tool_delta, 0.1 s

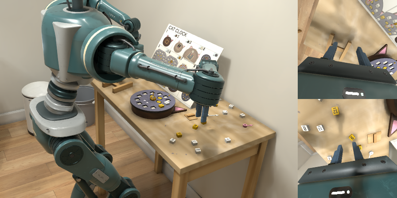R 236 672 1116, 0 100 1, -36 -1 93, 31. L -59 640 1516, -1 100 -1, 84 0 -55, 60. Base. Camera 1519, 2 47 88, 100 -4 0

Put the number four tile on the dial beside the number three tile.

R469452509500499506500 L500500500
